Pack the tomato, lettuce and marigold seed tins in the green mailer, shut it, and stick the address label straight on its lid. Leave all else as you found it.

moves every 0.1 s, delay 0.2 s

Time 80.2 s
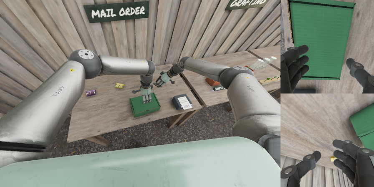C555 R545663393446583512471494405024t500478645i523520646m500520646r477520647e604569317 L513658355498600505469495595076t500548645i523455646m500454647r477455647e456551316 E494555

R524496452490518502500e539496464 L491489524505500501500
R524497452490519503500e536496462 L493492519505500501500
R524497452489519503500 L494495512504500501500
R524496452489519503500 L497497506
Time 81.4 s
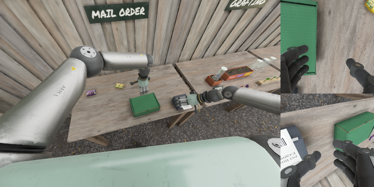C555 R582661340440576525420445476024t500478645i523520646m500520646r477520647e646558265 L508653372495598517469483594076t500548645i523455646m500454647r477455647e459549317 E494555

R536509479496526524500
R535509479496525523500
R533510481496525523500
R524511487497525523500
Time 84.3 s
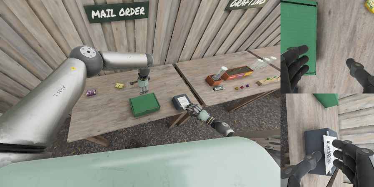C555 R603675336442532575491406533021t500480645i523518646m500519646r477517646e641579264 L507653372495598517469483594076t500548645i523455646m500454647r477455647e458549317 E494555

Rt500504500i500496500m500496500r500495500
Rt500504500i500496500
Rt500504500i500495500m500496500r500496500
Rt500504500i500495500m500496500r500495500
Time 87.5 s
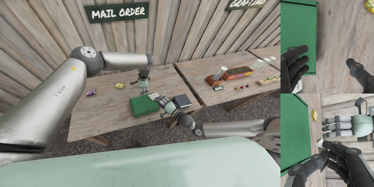C555 R533651341437520575493402521000t500493644i523500645m500507646r477503645e635586274 L508653372495598517469483594076t500548645i523455646m500454647r477455647e459549317 E494555

R472520498496499499500
R485522497494500498500
R495519496492500497500
R499516495490500497500m500492497
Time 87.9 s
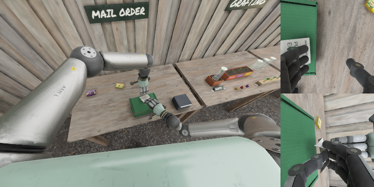C555 R519659341437523574492403524000t500493644i523500645m500507646r477503645e624598281 L508653372495598517469483594076t500548645i523455646m500454647r477455647e459549317 E494555

R501511497491500497500
R500507497493500497500
R499503498496500498500
hold
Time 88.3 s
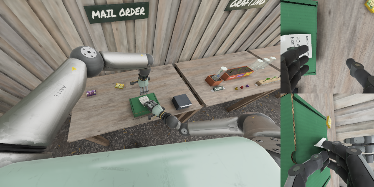C555 R518665340438535570489407536000t500493644i523500645m500507646r477503645e624598282 L508653372495598517469483594076t500548645i523455646m500454647r477455647e459549317 E494555

hold
hold
hold
hold
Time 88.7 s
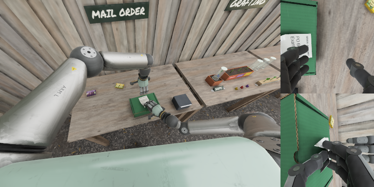C555 R518666339439538570487409538000t500493644i523500645m500507646r477503645e624597282 L508653372495598517469483594076t500548645i523455646m500454647r477455647e459549317 E494555

R499500498m500492496
hold
R499499498t500504498
hold
hold
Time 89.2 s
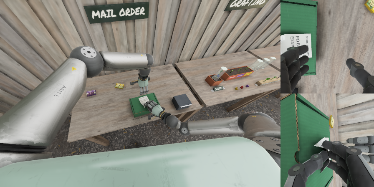C555 R518666339439538570487408538000t500493644i523500645m500507646r477503645e624597282 L508653372495598517469483594076t500548645i523455646m500454647r477455647e459549317 E494555

R498499499500501500500 L499503498
R496499499500502499500 L499507497
R495499498500502499500 L500513496
R496499498500502499500 L500519496
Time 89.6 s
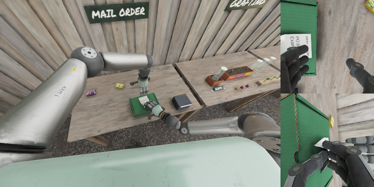C555 R518666339439538570488409539000t500493644i523500645m500507646r477503645e624598282 L508654371495598517469483594076t500548645i523455646m500454647r477455647e459549317 E494555

L500522496
L500520496
L500519496
R499499499 L500516497500501500500
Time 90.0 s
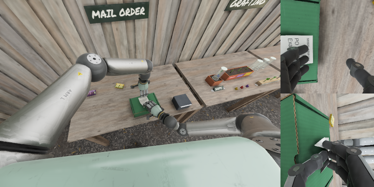C555 R517666339442539571487409539000t500493644i523500645m500507646r477503645e623599282 L508662370494598516469483594076t500548645i523455646m500454647r477455647e461555316 E494555

L499512498
Rt500503499m500494497 L499509499
Rt500501500m500498499 L499507499e502510497
Rt500500499m500501500 L498507499r500499500e502511498
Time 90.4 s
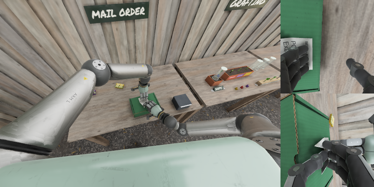C555 R517666339442539571487409539000t500493644i523500645m500507646r477503645e622599282 L509669370495599516470483594076t500548645i523455646m500454647r477455647e462560316 E494555

Rt500499500i500501500r500501500 L498507499
Ri500502500m500501500r500502500 L498507499
Rt500499500m500501500 Li500498500m500498500
Rt500496500i500504500m500503500r500504500 Li500498501r500498501
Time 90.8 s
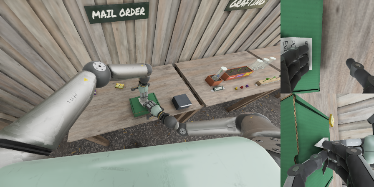C555 R517666340441538571487409539000t500492644i523500645m500508646r477504645e623599283 L509669370495599515470484594075t500548645i523455646m500455646r477455646e463562316 E494555

Rt500491500i500510501m500507500r500508501 Lm500497501r500497501
Rt500489500i500512501r500509501
Rt500489501i500510502r500507502 Li500498501
Rt500491501i500507501r500504501 L499507498i500498501m500497501r500497501
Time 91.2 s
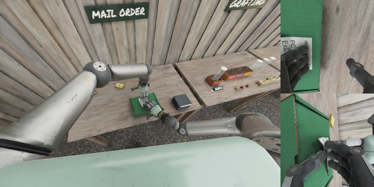C555 R517666340441538571487409539007t500487644i523506645m500512646r477509645e623599283 L508669371495599515470485594075t500548645i523455646m500455646r477455646e463562316 E494555

Rr500503501
hold
Li500497501
Rt500500501 Lm500496500
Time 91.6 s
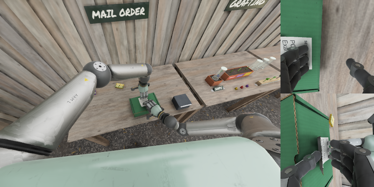C555 R517666340442538571487409539019t500478645i523515646m500515646r477515646e623599283 L508669371495599514470485594075t500548645i523455647m500455647r477455647e463562316 E494555

Rt500501500
Rt500503500 Lr500497500
Rt500503500 Li500497500
R499499498t500504500
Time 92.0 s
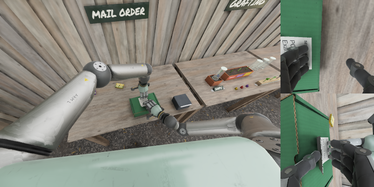C555 R517666340442538571487409539020t500478645i523515646m500515646r477515646e623599283 L508669371495599514470485594076t500548645i523454647m500454647r477454647e463562316 E494555

R500499495
R501498494t500503500 Lr500497501
R501497494
R501498494
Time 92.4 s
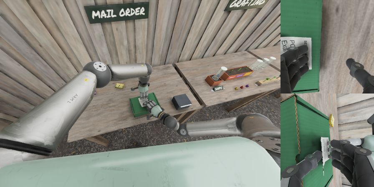C555 R517666339442539571487409539017t500481645i523515646m500515646r477515647e623599282 L508669371495599514470485594076t500548645i523454646m500454646r477454646e463562316 E494555

R500499494t500504499 Lm500497501r500497501
Li500498501
Rt500505498
R499499497
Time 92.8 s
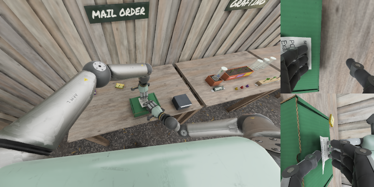C555 R518666337442538572487409539017t500480646i523515646m500515646r477515647e624599281 L509669370496599514470485594077t500548645i523453646m500454646r477454646e463562315 E494555

hold
R500499497t500504498
Rt500504498
R500499497
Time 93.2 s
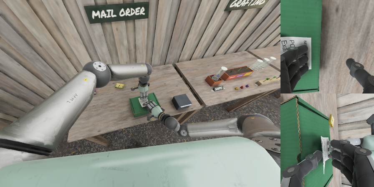C555 R518666337442538572487409539016t500482646i523515646m500515646r477515647e623599281 L508669370495599514470485594076t500548645i523454647m500454647r477454647e463562316 E494555

Rt500501499
Rt500499500
Rt500498501
Li500498500
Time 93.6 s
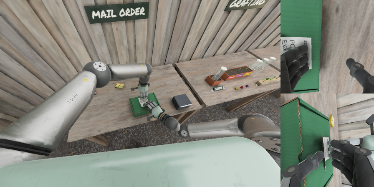C555 R518665337441538571487409539013t500485644i523515646m500515646r477515647e624599281 L508669371495599515470485594076t500548645i523454647m500454647r477454647e463562316 E494555

hold
Rt500498500i500501500m500501500r500501500
R500499495t500495500i500505500m500505500r500505500
R502497490t500492500i500508500m500508500r500508500
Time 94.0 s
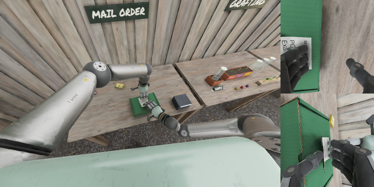C555 R518665337441538571487409539015t500483645i523515646m500515646r477515647e624599281 L508669371495599515470485594076t500548645i523454647m500454647r477454647e463562316 E494555

R508495482t500489500i500511500m500511500r500511500 L500501496
R514492475t500488500i500512500m500512500r500512500 L500492494
R523489474t500489500i500511500m500511500r500511500 L503487486i500499500
R530485477t500492500 L506488476i500501500m500501500r500501500
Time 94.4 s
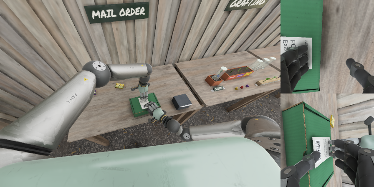C555 R521664331441539571487409539031t500475645i523524646m500524646r477524647e626598278 L509668369495599515470485594078t500548645i523453647m500453647r477453647e463561315 E494555

R534483481 L505497476m500502499r500502499
R535484483 L503507484
R528488488 L501512493
R519491493 L500513497m500501500r500501500
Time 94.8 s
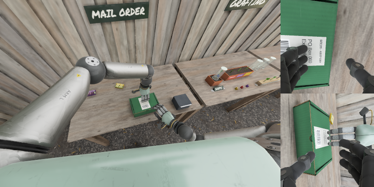C555 R534657322441539571487409539049t500466645i523533646m500533646r477533647e635588270 L511666362495598517470483594077t500548645i523453647m500453647r477453647e458558317 E494555

R509495496 L499509499
hold
hold
hold
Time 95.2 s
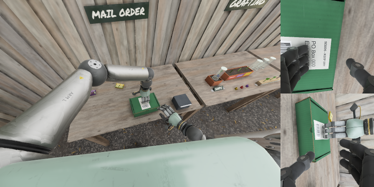C555 R542654320441539571487409539050t500466645i523533646m500533646r477533647e641580266 L511669361495599516470483594076t500548645i523454646m500454646r477454646e459561317 E494555

hold
Lm500499501r500499501
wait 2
L499499498
L499492496
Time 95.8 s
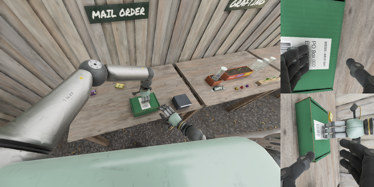C555 R542654320441539571487409539050t500466645i523533646m500533646r477533647e641580266 L511669361495599515470484594076t500548645i523454646m500454646r477455646e459561317 E494555

L502488488r500499500
L506489477
L506497476
L503506484m500501499
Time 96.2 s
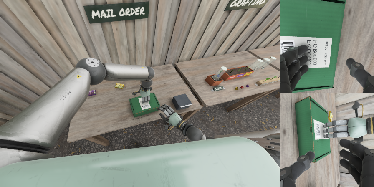C555 R542654319441539571487409539050t500466645i523533646m500533646r477533647e641579265 L512667358495599516470483594077t500548645i523454647m500453647r477454647e457559316 E494555

L501512492
L500513498
L499509500
Lr500501500
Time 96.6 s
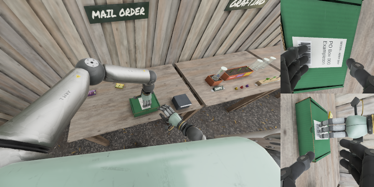C555 R542654320441539571487409539050t500466645i523533646m500533646r477533647e641579266 L514668352494598517470483594076t500548645i523454647m500454647r477453647e457560317 E494555

hold
hold
Lm500499501r500500501
Lm500498501
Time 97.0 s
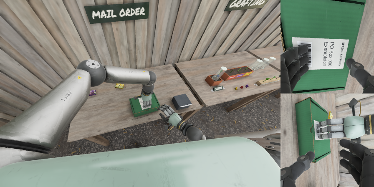C555 R542654320441538571487409539050t500466645i523533646m500533646r477533647e641580266 L514669352495599515470484594075t500548645i523454646m500455646r477454646e458561317 E494555

Li500500501
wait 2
L499501499
L498495499
L494484498m500498500e493487502
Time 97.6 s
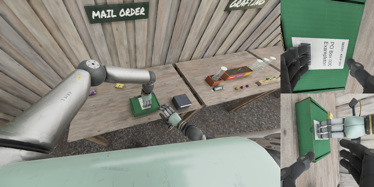C555 R542654320441539571487409539050t500466645i523533646m500533646r477533647e641580266 L514669352495599515470485594076t500548645i523454647m500455647r477454646e458561317 E494555

L488473495e487478504
L479467492m500500499
L471466490m500501500
L468467490m500501500
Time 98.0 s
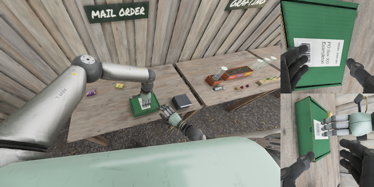C555 R541654319441539571488409539050t500466645i523533646m500533646r477533647e641579265 L512663351495599516470483594077t500548645i523454647m500453647r477454647e454555317 E494555

L468469490
L475477492
L484485495499499500500
L493493497
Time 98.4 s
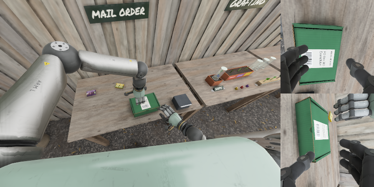C555 R542654319441539571487409539050t500466645i523533646m500533646r477533647e641579265 L499649348495598517470482594076t500548645i523454647m500454647r477454647e438545318 E494555

L497497498
hold
hold
L499500499
